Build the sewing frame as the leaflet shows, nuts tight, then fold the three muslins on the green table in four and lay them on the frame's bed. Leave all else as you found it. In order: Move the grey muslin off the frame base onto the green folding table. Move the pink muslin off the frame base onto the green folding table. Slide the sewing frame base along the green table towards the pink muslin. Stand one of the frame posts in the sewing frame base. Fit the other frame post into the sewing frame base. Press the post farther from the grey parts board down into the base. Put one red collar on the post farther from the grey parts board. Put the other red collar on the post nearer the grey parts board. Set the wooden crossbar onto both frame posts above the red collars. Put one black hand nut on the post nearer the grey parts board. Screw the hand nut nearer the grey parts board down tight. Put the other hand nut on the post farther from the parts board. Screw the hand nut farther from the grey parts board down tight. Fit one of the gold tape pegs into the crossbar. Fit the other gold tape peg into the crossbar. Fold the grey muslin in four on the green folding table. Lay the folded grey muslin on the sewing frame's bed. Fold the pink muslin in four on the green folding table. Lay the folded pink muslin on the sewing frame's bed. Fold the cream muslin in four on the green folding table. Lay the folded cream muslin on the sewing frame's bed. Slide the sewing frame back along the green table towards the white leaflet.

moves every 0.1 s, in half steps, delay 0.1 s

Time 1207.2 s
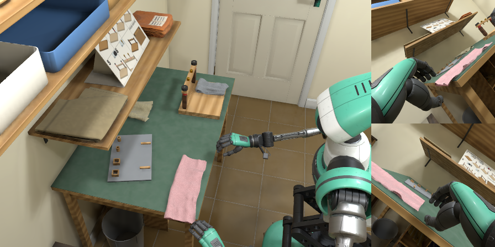C543 R546808537429570496430429496029t515525624i521569625m504569625r488570622l473571609e679792564 L516813434453561563537579451049t515485624i521421625m504421625r488420621l472418609e606762352

R537484516503490491500 L499500484502526502500
R538484518503488491500 L496500487504526501500
R538484520503488491500 L494502487504526499500
R538484522500488490500 L496502489502526500500
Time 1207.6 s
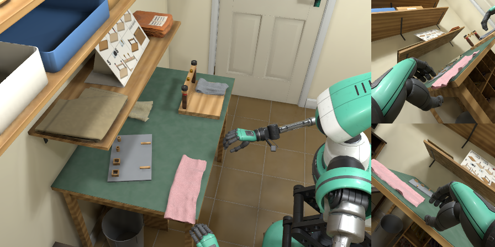C543 R555805540433574492427433490029t515525624i521569625m504569625r488570622l473571609e684780574 L516813431465559573526581447049t515485624i521421625m504421625r488420621l472418609e602762354

R537484524500488490500 L496502490502524500500
R537484524502486489500 L496502490502524500500
R535484525503488491500 L495502493502524500500
R531484525503488491500 L495502495502524502500
